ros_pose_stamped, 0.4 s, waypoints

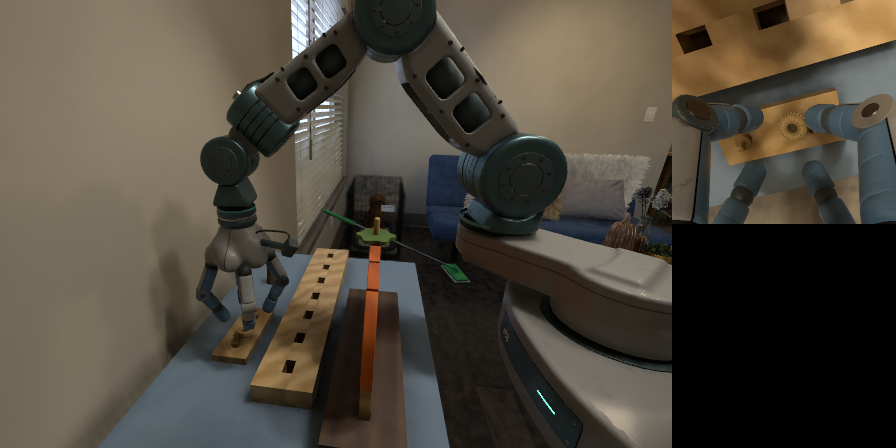R 575 -100 68, 0 0 -100, 89 45 0, 54, tips 0 -36 158, 37 0 157, 0 36 158, -36 0 158. Base. Camera 374 371 405, 9 -94 -34, -100 -10 1
pose: {position: {x: 0.5747, y: -0.0998, z: 0.0683}, orientation: {x: -0.526, y: -0.850, z: 0.001, w: 0.002}}
gripper: {position: 0.0539}
thumb: {thumb_x: 0.0000, thumb_y: -0.0365, thumb_z: 0.1579}
index: {index_x: 0.0365, index_y: 0.0000, index_z: 0.1575}
middle: {middle_x: 0.0000, middle_y: 0.0364, middle_z: 0.1575}
ring: {ring_x: -0.0363, ring_y: 0.0000, ring_z: 0.1576}
base: {forward: 0.0000, left: 0.0000, turn_left: 0.000}

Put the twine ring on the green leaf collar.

pose: {position: {x: 0.5740, y: -0.0994, z: 0.0530}, orientation: {x: -0.530, y: -0.848, z: 0.000, w: 0.000}}
gripper: {position: 0.0536}
index: {index_x: 0.0365, index_y: 0.0000, index_z: 0.1570}
middle: {middle_x: 0.0000, middle_y: 0.0369, middle_z: 0.1571}
ring: {ring_x: -0.0369, ring_y: 0.0000, ring_z: 0.1572}
base: {forward: 0.0003, left: 0.0000, turn_left: 0.000}
